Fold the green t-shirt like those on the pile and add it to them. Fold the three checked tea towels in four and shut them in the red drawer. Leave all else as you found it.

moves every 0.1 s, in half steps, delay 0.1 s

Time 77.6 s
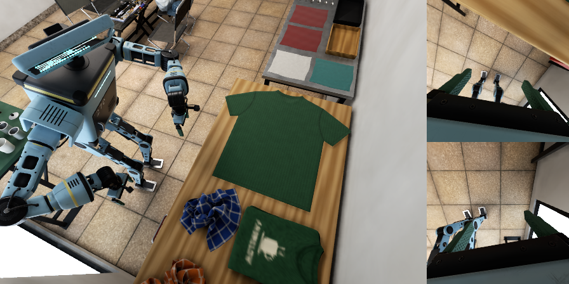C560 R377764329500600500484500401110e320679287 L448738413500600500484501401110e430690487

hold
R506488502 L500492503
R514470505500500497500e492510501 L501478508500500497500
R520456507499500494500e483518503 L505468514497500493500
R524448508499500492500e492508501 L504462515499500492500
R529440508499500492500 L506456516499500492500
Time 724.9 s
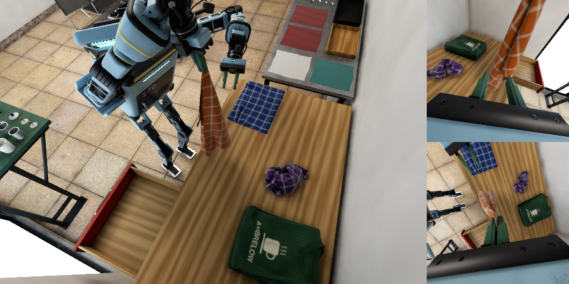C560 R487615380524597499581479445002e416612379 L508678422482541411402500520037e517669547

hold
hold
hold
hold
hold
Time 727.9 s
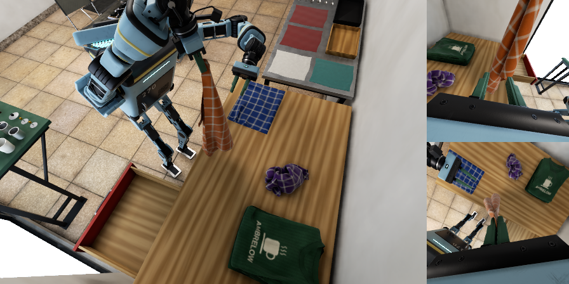C560 R486614381524597500529493404002e415611380 L516678413459541418410500545037e523673532

R501500498508534499500 L513498482500512500500e507498466
R500500500508532499500 L513498485500512500500e506502467
R500500500507532500500 L513502485500512500500
R500498500507532500500 L513496485500512500500
R500500500508530499500 L513500485500512500500
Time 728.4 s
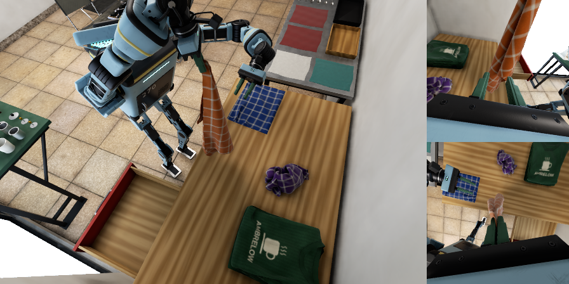C560 R487614381524597499497500400002e415611380 L519678408449541424417500555037e525674522

R498500499508528499500 L513498485500510500500
R498500499507528500500 L512500487500510500500
R500500500506528499500 L511498488500510500500
R502500501506526499500 L511500488500510500500
R500500500506524499500 L508498489498508499500
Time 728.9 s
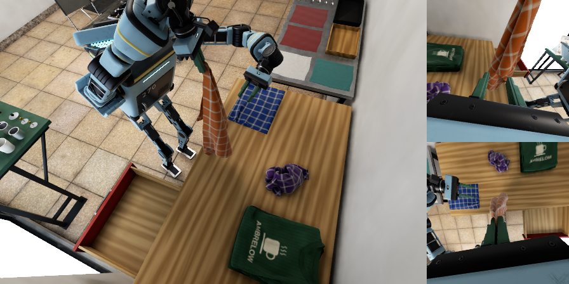C560 R487615380524597499471507405002e415611380 L523677404442541430423500564037e525674512

R500500500506522499500 L508500489500508500500
R500500500506518499500 L507500490500508500500
R500500500504516501500 L506500492500506500500
R500500500502510501500 L505498496
hold
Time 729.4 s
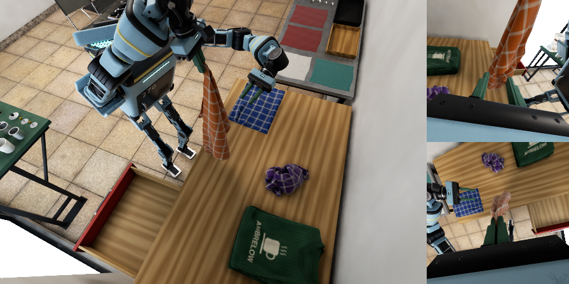C560 R487615380524597500454511412002e415611380 L525677402437540434428500569037e525674505

L500500500
hold
hold
hold
hold
R500500500503506500500 L496500505500498500500
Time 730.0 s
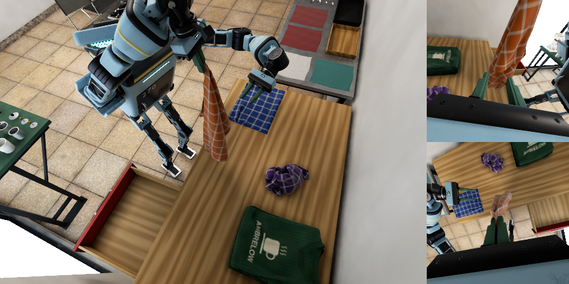C560 R487615380524597499454511412002e415611380 L525677402437540434428500569037e525674504

R500500500503514500500 L493500507500494500500
R500500500503518500500e494494501 L490500507500492500500
R499498502506518499500 L489500509500490500500
R499498502506520499500 L487500511500490500500
R500500500506520499500 L487502511500490500500
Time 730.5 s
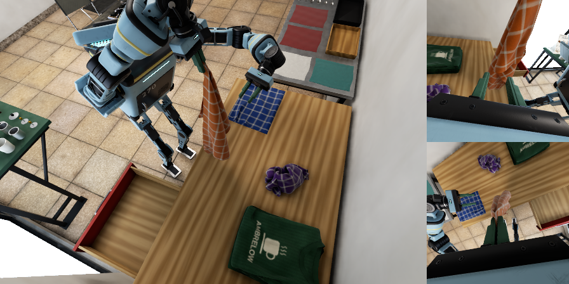C560 R486614381524597499444514419002e414610380 L523677403441540430424500565037e525674510

R500500500506522499500 L487500511500490500500
R500500500506524499500 L486500512500488500500
R500500500506524499500 L485500514500486500500
R500500500506526499500 L484500516500488500500e496490539
R500500500507526500500 L484500516500488500500
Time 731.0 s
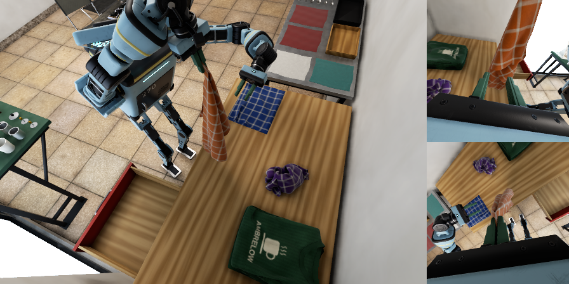C560 R487615381525597500428518433002e414611379 L519677407449541424417500555037e525675520

R500498500507526500500 L482500514500486500500
R500500500507528500500 L482500514500486500500
R500500500506528499500 L483500517500486500500
R500500500506528499500 L484500516500486500500
R500500500507528500500 L482500514500486500500
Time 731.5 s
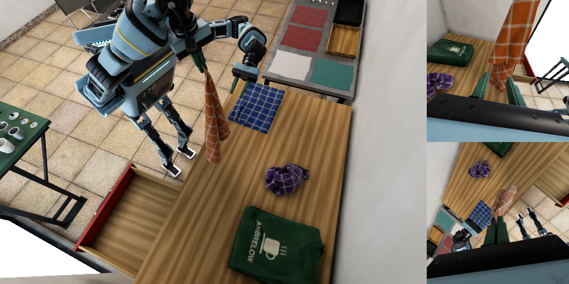C560 R487615381525597499413522456002e414610380 L514677411460540418410500544037e523672530

R500500500507526500500e496494505 L482500514502486501500
R500500500507526500500 L484500516500486500500
R500498500506526499500 L484500516500486500500
R500500500506526499500 L484502516500488500500
R500500500506524499500 L485500514500488500500
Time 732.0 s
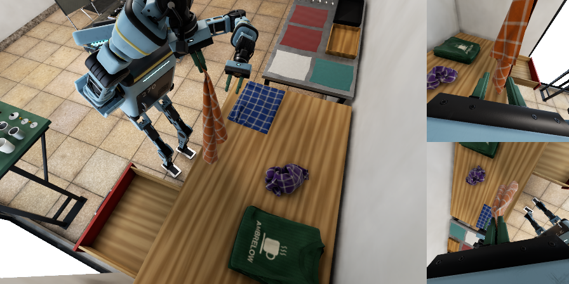C560 R487615381524597500405524481002e413610380 L510677415472541413405500531037e521669538

R501500498506524499500 L485500514500488500500
R500500500506524499500 L485500514501488498500
R500500500506522499500 L486500512500488500500
R498498499504520501500 L487500511500490500500
R498498499504518501500 L490500510500492500500
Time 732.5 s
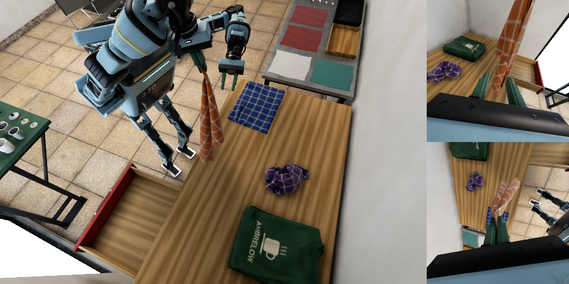C560 R487615381525597499403525504002e413610380 L505677419482540410402500520037e518667544

R502500501503516500500 L490500510500492500500
R502500501503514500500 L491502509502494501500
R500500500503508500500 L495500504e498490503
L499500502500498500500
L500500500
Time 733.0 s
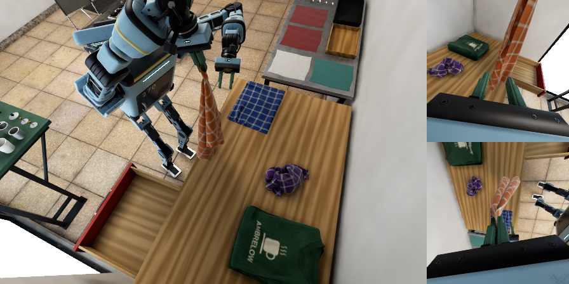C560 R487615381524597499405524518002e413610381 L503677421487541410401500514037e517665547

hold
hold
hold
hold
hold
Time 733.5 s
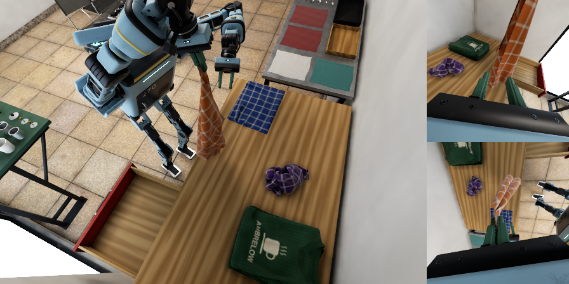C560 R487615380524597499405524518002e413610381 L503677421488541409401500513037e517665547

hold
hold
hold
hold
hold
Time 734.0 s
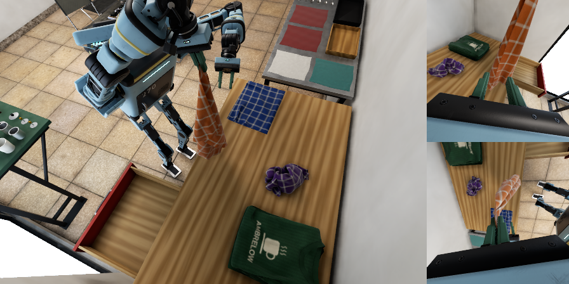C560 R487615380524597499405524518002e413610381 L503677421488541409401500513037e517665547

hold
hold
hold
hold
hold
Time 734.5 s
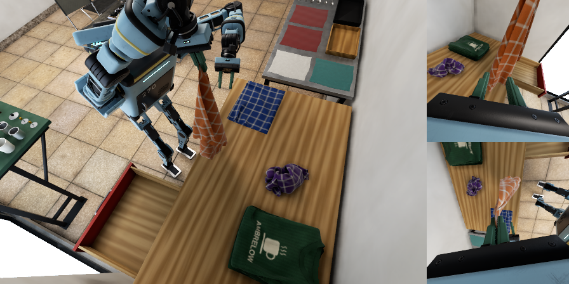C560 R487615380524597499405524518002e413610381 L503677421488541409401500513037e517665547

hold
hold
hold
hold
hold
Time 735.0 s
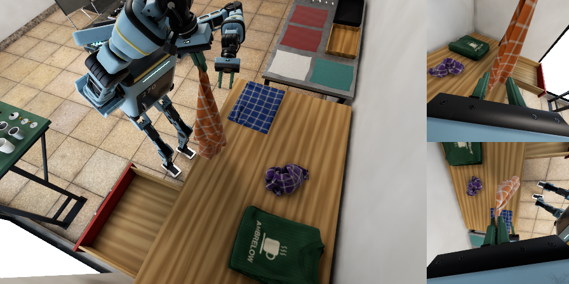C560 R487615380524597499405524518002e413610381 L503677421488541409401500513037e517665547

hold
hold
hold
hold
hold
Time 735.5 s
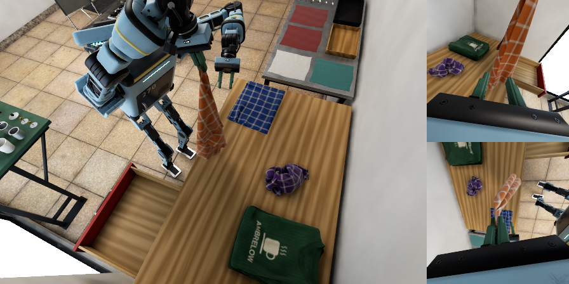C560 R487615380524597499405524518002e413610381 L503677421488541409401500513037e517665547

hold
hold
hold
hold
hold
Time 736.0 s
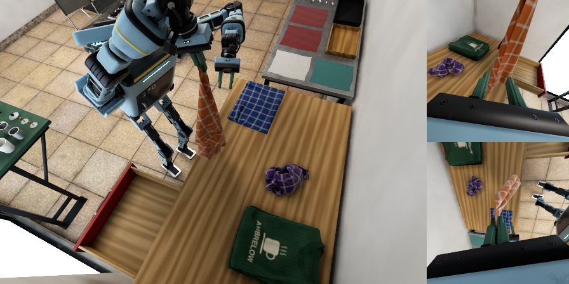C560 R487615380524597499405524518002e413610381 L503677421488541409401500513037e517665547

hold
hold
hold
hold
hold
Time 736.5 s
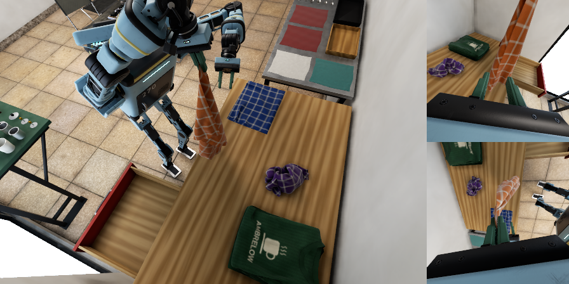C560 R487615380524597499405524518002e413610381 L503677421488541409401500513037e517665547

hold
hold
hold
hold
hold
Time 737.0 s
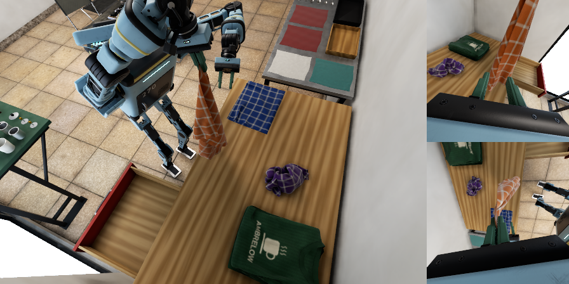C560 R487615380524597499405524518002e413610381 L503677421488541409401500513037e517665547

hold
hold
hold
hold
hold
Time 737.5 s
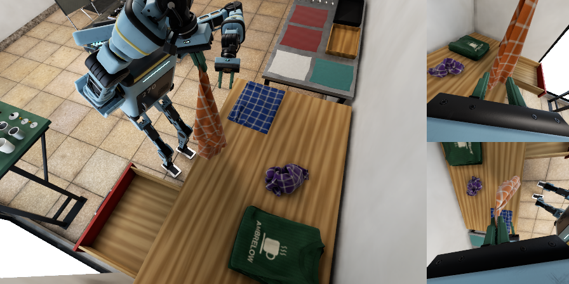C560 R487615380524597499405524518002e413610381 L503677421488541409401500513037e517665547

L500500500500502500500
R500500500497494500500 L502500497500504500500
R500500500497488500500 L506500492500506500500
R500500500497484500500 L507500490500506500500
R500500500496482499500 L510500490500508500500
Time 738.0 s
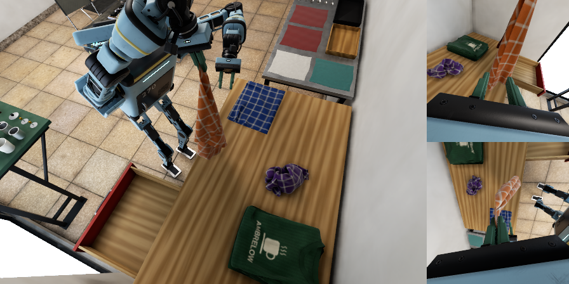C560 R487615381524597499404524513002e413610381 L504677420486541410401500516037e518665546

R500500500494480501500 L509500487500510500500
R500500500494478501500 L509500487500510500500
R500500500494476501500 L512500487500510500500
R500500500494474501500 L512500487500510500500
R500500500493474500500e496496502 L513500485500510500500
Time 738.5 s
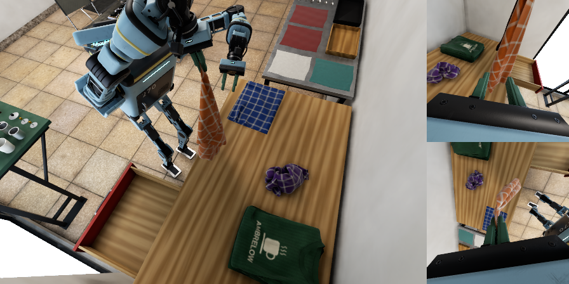C560 R487615380524597499403524493002e414610380 L506677417478541411403500524037e520667542

R500500500493474500500 L513500485500512500500
R499498502493472500500 L513500485500512500500
R500500500494470501500 L513500482500512500500
R500500500494470501500 L514500483500514500500e508504471
R500500500493472500500 L514500483500514500500
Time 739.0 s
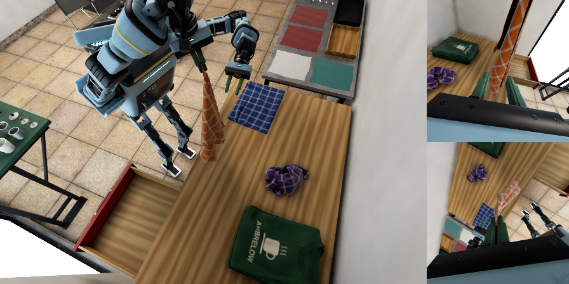C560 R487615381524597499409523466002e414610380 L510677413468541415406500535037e522670535

R500500500493470500500 L514498483498512499500
R500500500492470501500 L513500482500512500500
R500500500492470501500 L516500482500514500500
R500500500493470500500 L514500483500514500500
R500500500493470500500 L514500483500514500500
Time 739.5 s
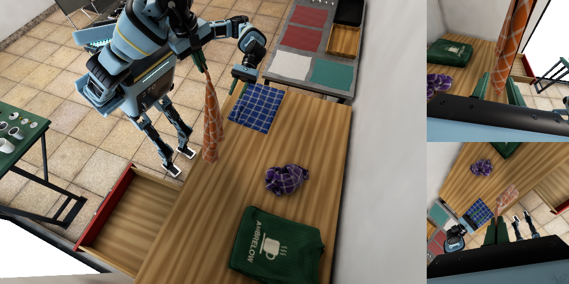C560 R487615381524597499422519440002e414610380 L514677408457541420412500547037e524672526

R498498499493470500500 L514500483500514500500
R500500500493472500500 L514500483500512500500
R500500500493472500500 L514500483500512500500
R500500500494472501500 L513500485500512500500
R500500500494472501500 L513498485500512500500
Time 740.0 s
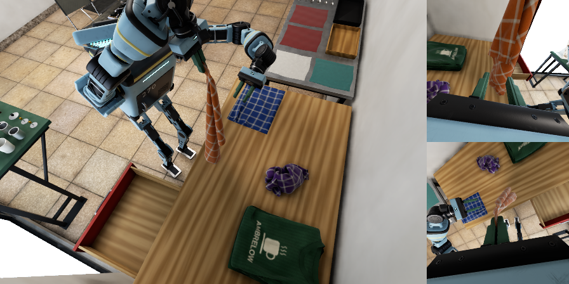C560 R487615381525597499442514420002e414611379 L518677403447541426419500558037e525673515

R500500500493474500500 L513500485500510500500
R500500500493476500500e499494504 L512500487498510499500
R500500500494476501500 L511500488498510499500e500494466
R499498502494478501500 L511498488500510500500e499490464
R499498502494480501500 L511500488500508500500e498490469
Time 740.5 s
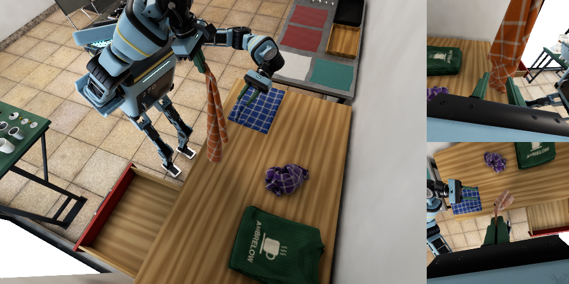C560 R487615380524597500464509407002e414611380 L522677399439541432426500567037e525673505

R500500500494480501500 L508502489500508500500e497496470
R500500500496482499500 L507500490500508500500
R500500500496484499500 L507500493500506500500
hold
hold
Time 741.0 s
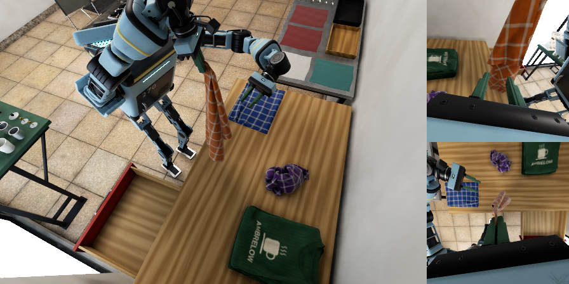C560 R486615380524597499481504402002e414611380 L524677397434540437431500572037e524672497

hold
hold
hold
hold
hold
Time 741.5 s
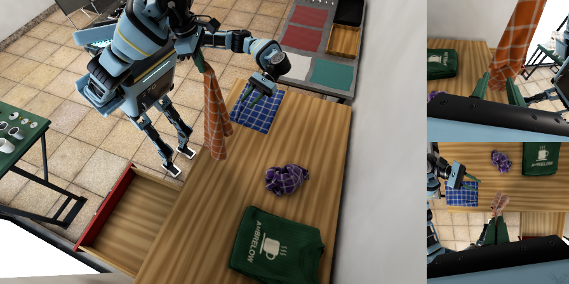C560 R486615381524597499482504402002e414611380 L524677397434540437431500573037e524672497

hold
hold
hold
hold
hold
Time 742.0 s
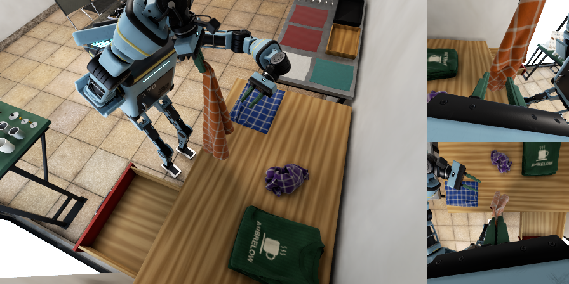C560 R486615381524597499482504402002e414611380 L524677397434541437431500572037e524672497

hold
hold
hold
hold
hold
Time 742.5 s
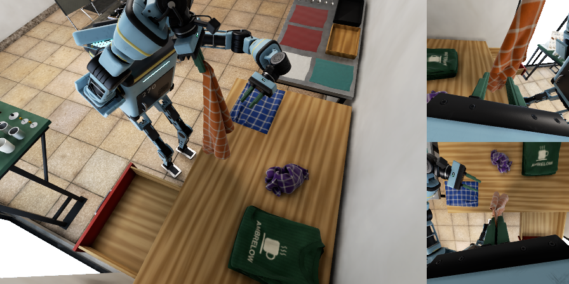C560 R486615381524597499482504402002e414611380 L524677397434541437431500572037e524672497

hold
R503500500 L502500511500494500500
R504500501501502498500 L504500522500488500500
R506500502500502497500 L507500532500484500500
R506500502498502499500 L505502534500482500500
R506502502498504499500 L505502534500480500500
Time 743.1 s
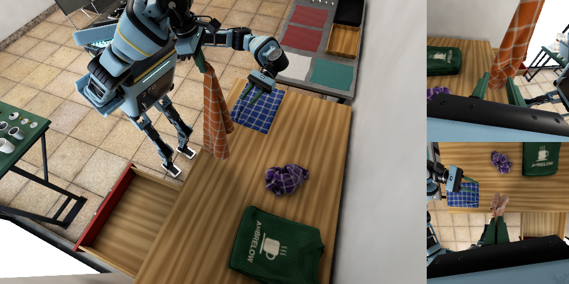C560 R487615381525597499481504402002e415611380 L525677401439541432426500567037e525673505

R507502500500504497500 L505502534500480500500
R507500500500504497500 L504502535500478500500
R507500500498504496500 L503502534500476500500
R509502501498504496500 L503502534500476500500e489490566
R509502501500504497500 L503502530500474500500
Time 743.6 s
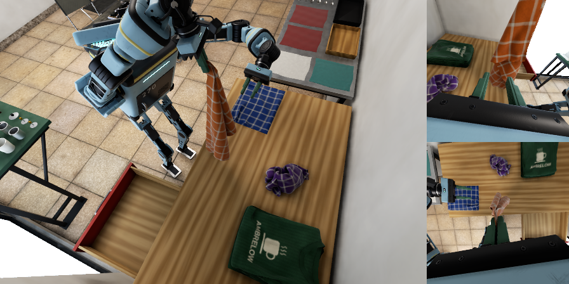C560 R489615381527596497477503403002e415611380 L526678410455541421413500550037e525674524

R510502500500506497500 L502502521500474500500
R512502501498506496500 L501506516502472501500
R512500501498506496500 L499504512502470501500
R509500501498506496500 L497504508502472501500
R510500500498506496500 L496504505503470500500
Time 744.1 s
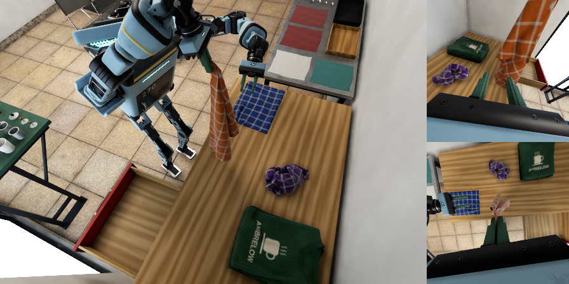C560 R492615381530595494472503404002e416611381 L527679416477541412403500525037e521671538

R512500501500504497500 L496506505503470500500
R513502502501506496500 L494506505502470501500
R513502502499506494500 L493506507502468501500
R512500501498506496500 L490506507503468500500e495478511
R512500501498506496500 L488506506503468500500
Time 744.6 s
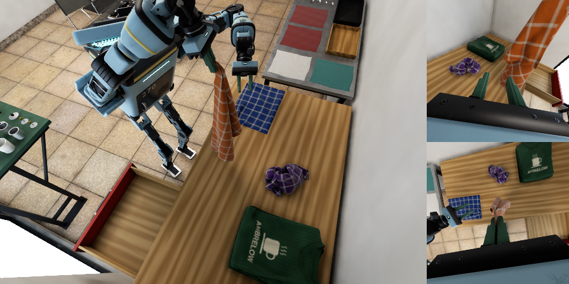C560 R495616382533594492467504406002e417611382 L525680418503543410400500497037e519665544

R513500502498506496500 L491504506502468501500
R513498502496504495500 L489502505502468501500
R514500501495504496500 L485502504500468500500
R513500499495504496500 L482500502500468500500
R513500502496504495500 L478502499500468500500
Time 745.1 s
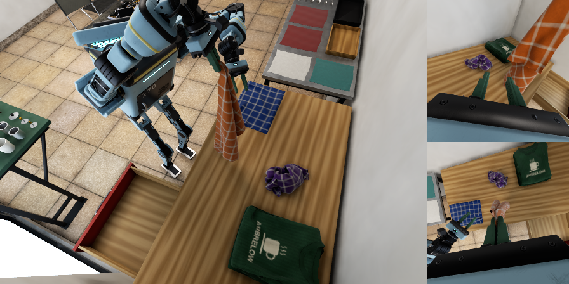C560 R499616382536592488462502407002e418612385 L521681419530544415406500467037e520664541

R512500501495504494500 L473502493500468500500
R513500499 L469500488500470500500e518482427
R513500499496502495500 L466500485500472500500
R513500502496504495500 L463500483498472499500
R512498501495504496500 L460500481498474499500
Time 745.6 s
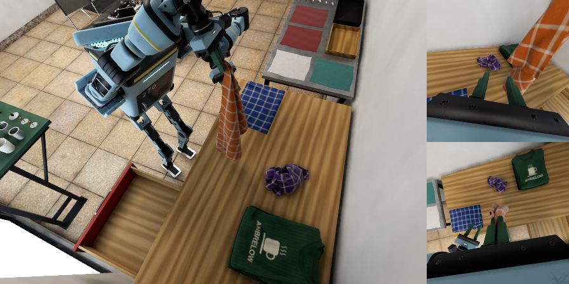C560 R503616382540590483460500409002e419612386 L514681417553543427419500441037e524661524

R512500501495504496500 L461500482500474500500
R512500501 L461500482501474498500
R512500501498502496500 L457500481501478498500e484478399
R509500501496502495500 L454498482500480500500e475464408
R507498500495502496500 L454496482498482499500e468456415
